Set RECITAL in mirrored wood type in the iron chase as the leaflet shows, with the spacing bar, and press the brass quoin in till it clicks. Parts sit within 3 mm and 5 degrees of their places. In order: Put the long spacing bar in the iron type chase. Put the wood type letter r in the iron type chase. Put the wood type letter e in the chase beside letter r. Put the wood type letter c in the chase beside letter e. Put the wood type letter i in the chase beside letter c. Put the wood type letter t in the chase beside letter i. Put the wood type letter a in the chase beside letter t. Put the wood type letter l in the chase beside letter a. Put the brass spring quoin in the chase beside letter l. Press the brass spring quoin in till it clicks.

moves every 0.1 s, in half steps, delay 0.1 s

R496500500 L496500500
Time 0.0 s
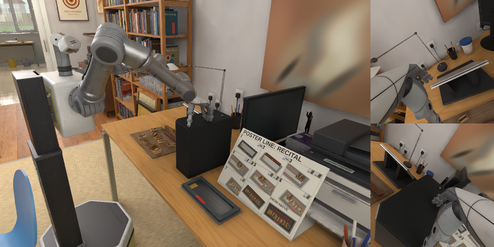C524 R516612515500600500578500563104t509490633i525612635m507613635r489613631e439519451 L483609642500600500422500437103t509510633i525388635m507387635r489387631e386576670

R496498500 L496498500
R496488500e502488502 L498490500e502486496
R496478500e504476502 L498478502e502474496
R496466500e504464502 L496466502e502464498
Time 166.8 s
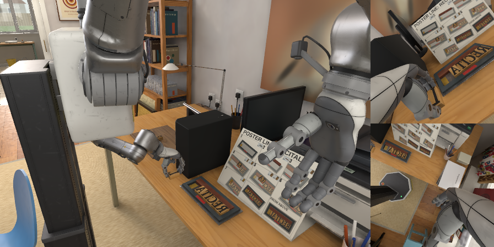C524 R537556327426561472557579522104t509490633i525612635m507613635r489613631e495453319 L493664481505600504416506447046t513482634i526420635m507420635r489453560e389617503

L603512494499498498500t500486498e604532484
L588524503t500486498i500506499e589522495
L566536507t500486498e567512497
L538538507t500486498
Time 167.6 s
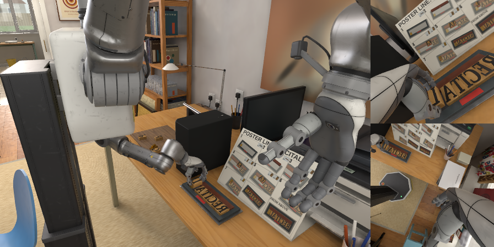C524 R537556327426561472557579522104t509490633i525612635m507613635r489613631e494453319 L514673481505600504416506446046t513482634i526420635m507420635r489453560e409622500

Lt500486498
Lt500486498
Lt500486498
Lt500486498
Lt500486498
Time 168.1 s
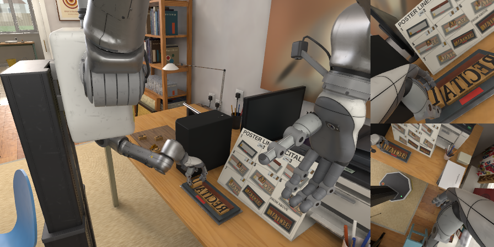C524 R537556327426561472557579522104t509490633i525612635m507613635r489613631e495453319 L514673481505600504416506446046t513482634i526420635m507420635r489453560e409622500

Lt500486498
L498502501t500486498
Lt500486498
L499502503t500486498
Lt500486498
L497502502t500486498
Lt500486498
Lt500486498
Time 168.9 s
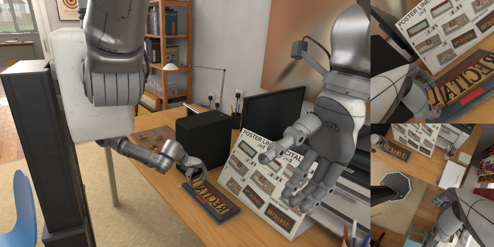C524 R537556327426561472557579522104t509490633i525612635m507613635r489613631e495453319 L514674481505600504416506446046t513482634i526420635m507420635r489453560e409622500

L498506501t500486498
L498514501t500486498
L499516503t500486498
L499514503t500486498
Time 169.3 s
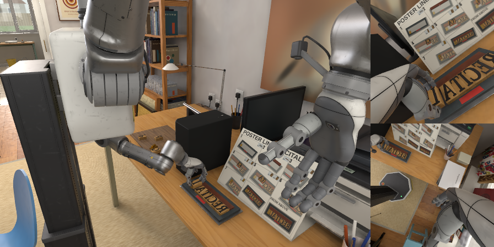C524 R537556327426561472557579522104t509490633i525612635m507613635r489613631e495453319 L514675481505600504416506446046t513482634i526420635m507420635r489453560e409622500

L499510503t500486498
L500508504t500486498
L501508502t500486498
L500510500t500486498
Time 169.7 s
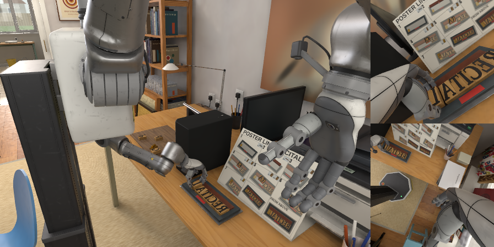C524 R537556327426561472557579522104t509490633i525612635m507613635r489613631e495453319 L515677482505600504416506446046t513482634i526420635m507420635r489453560e409622500

L500510496t500486498
L501506494t500486498
L501504494t500486498
L501502497t500486498
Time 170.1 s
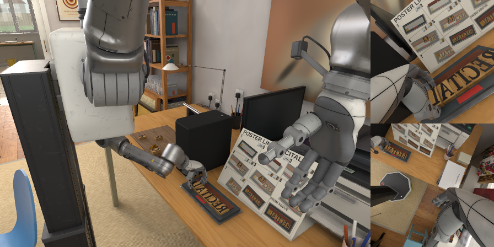C524 R537556327426561472557579522104t509490633i525612635m507613635r489613631e495453319 L515679481505600504416506446046t513482634i526420635m507420635r489453560e410623499

Lt500486498
Lt500486498
Lt500486498
Lt500493499i500503499m500503499
L498504501t500501500i500501500m500501500
Li500499500m500499500
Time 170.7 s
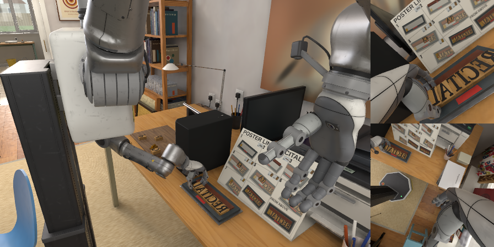C524 R537556328426561472557579522104t509490633i525612635m507613635r489613631e495453319 L515679480505600504416506446047t513483634i526420635m507420635r489453560e410623499

hold
Lt500501500i500499500m500499500
Li500499500m500499500
Lt499505500i500495500m500495500
Lt499506500i500494500m500494500r500502505
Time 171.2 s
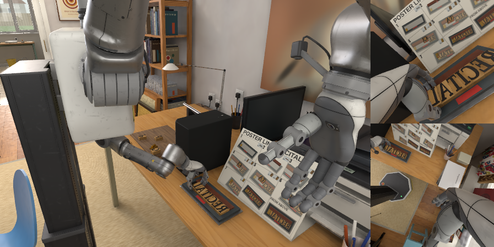C524 R537556327426561472557579522104t509490633i525612635m507613635r489613631e495453319 L515679480505600504416506446052t513485634i526417635m507416636r489453560e410623499

L497494499t499506500r500503507
L497478499i499498500r500503507
L498474501t500499500r500501506e502500506
Lt501497500e504500507
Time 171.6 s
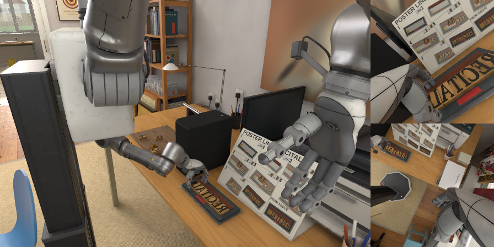C524 R537556327426561472557579522104t509490633i525612635m507613635r489613631e495453319 L515675480505600504416506446061t512490634i526412635m507412636r489457569e410623499

L498498501
Lr500500501
Lt500499500
L496492500t501497500i500503500m500504500
L494474502500498500500t501493500i500507500m500505500
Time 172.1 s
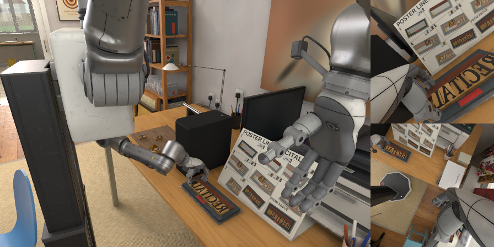C524 R537556327426561472557579522104t509490633i525612635m507613635r489613631e494453319 L515674480505600504416506446058t512487634i525412635m507412636r489457571e410623500

L478460502498496501500t502491500i500505500m500505500
L453456501498492501500t501496500i500505500m500506500
L426464507500488500500t501497500i500505500m500505500e439490494
L404478514500482500500t500501500i500501500m500501499e420484494
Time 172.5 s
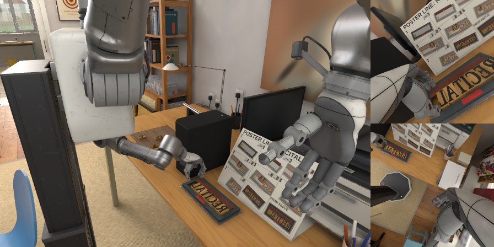C524 R537556328426561472557579522104t509490633i525612635m507613635r489613631e495453319 L511667480504600503418505443045t514479634i525418635m507418636r489457571e406622499

L395488522500478500500t500495500i500502500m500502499r500500499e409478492
L396490533501476502500t500500501m500501500r500500501e408474490
L402490548501476502500t499500500i500501500m500500501e415468497
L412490563499474503500t500495499i500503500m500503500r500500499e422464507
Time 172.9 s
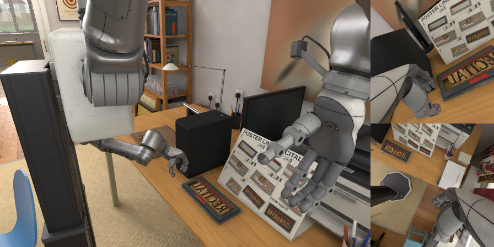C524 R536556327426561472557579522104t509490633i525612635m507613635r489613631e495453319 L487662486504600503429505430039t514478634i525422635m507422635r489457571e382616498

L422492576498476501500t500498500i500501500m500501500r500500499e430462516
L432494586500478500500r499500500e439462527
L440498593501482502500i500499500r500500501e447460536
L448500597501486502500e456458542
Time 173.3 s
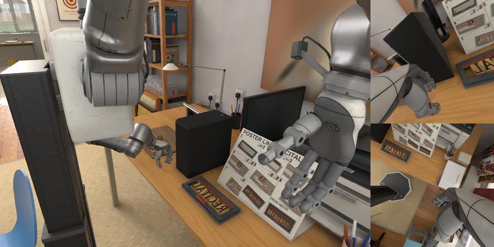C524 R537556327426561472557579522104t509490633i525612635m507613635r489613631e495453319 L472660502503600503441504419037t514476634i525423635m507423635r489457571e369607503

L455502600501488502500e461458546
L461504603503490501500e467458549
L467506604502492499500e472456553
L470508605500494500500e477456553
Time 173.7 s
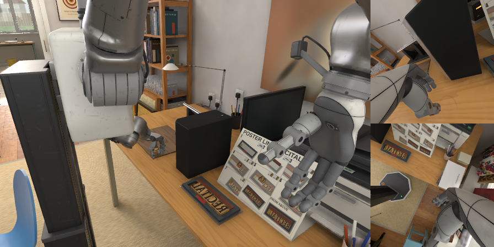C524 R537556328426561472557579522104t509490633i525612635m507613635r489613631e495453319 L463660524502600503448504415037t514476635i525423635m507422635r489457571e361598514

L470510605500494500500e481456552
L472510605e486454552
L475510606e492456550
L477512605e495458548
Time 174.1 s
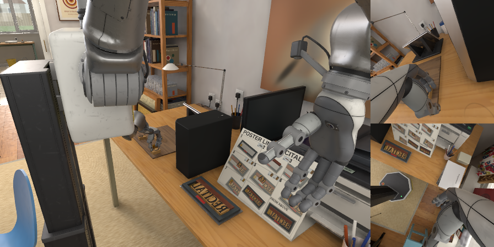C524 R537556328426561472557579522104t509490633i525612635m507613635r489613631e495453319 L458662544502600503450503413037t514476635i525423635m507422635r489457571e359591523

L478514604502498499500e500462545
L479514601e504466543
L482520595
L485528581
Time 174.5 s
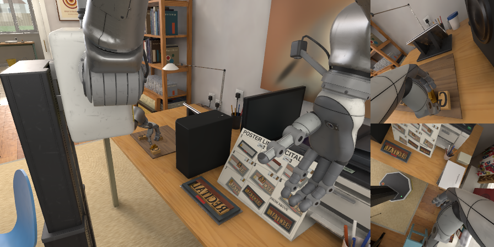C524 R537556328426561472557579522104t509490633i525612635m507613635r489613631e495453319 L454664566502600503451503413037t514476635i525423635m507422635r489457571e359583532

L489532557
L492532529
L496526509
L498514501
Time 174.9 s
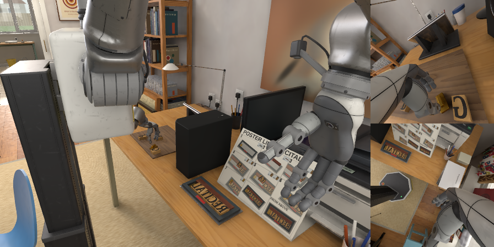C524 R537556328426561472557579522104t509490633i525612635m507613635r489613631e495453319 L451671580502600503451503413037t514476635i525423635m507422635r489457571e362584535

hold
hold
hold
hold
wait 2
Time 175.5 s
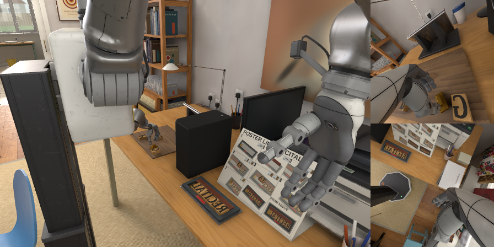C524 R537556328426561472557579522104t509490633i525612635m507613635r489613631e495453319 L452672580502600503451504413037t514476635i525423635m507422635r489457571e362585534

L499502498
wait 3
L499514498
L499526498500502500500
L498532497
L501528497500502500500e507506500
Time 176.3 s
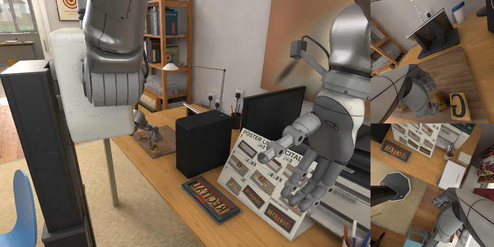C524 R537556328426561472557579522104t509490633i525612635m507613635r489613631e495453319 L452675579502600503451504413037t514476635i525423635m507422635r489457571e363586533

L499518498e505500504
Le500496504
hold
hold
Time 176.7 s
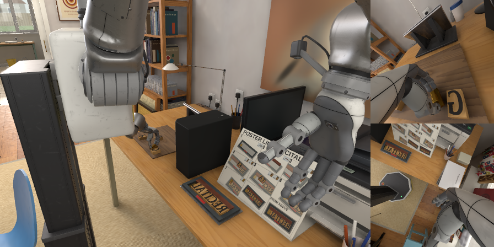C524 R537556328426561472557579522104t509490633i525612635m507613635r489613631e495453319 L452679579502600503450504413037t514476635i525423635m507422635r489457571e364588533

Lt501495500i500503500m500504500
Lt501494500i500505500m500505500
L500504500t501494500i500505500m500505500
Lt500499500i500505500m500505500
Li500505500m500500499
